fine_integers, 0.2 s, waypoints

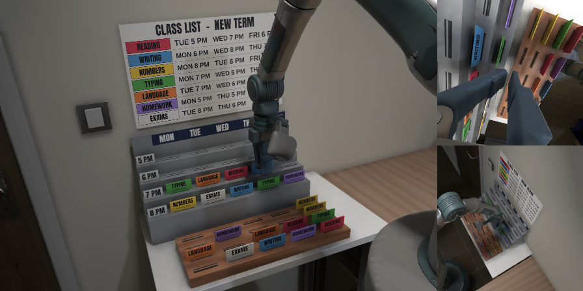R 619 -87 143, 4 -1 -100, -99 17 -4, 8. Camera -75 431 591, 81 -43 -39, -49 -87 -7
61933,-8671,14342,-20148,23823,-487,801

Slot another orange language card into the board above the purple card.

57475,-5582,12426,-20269,23965,-178,900
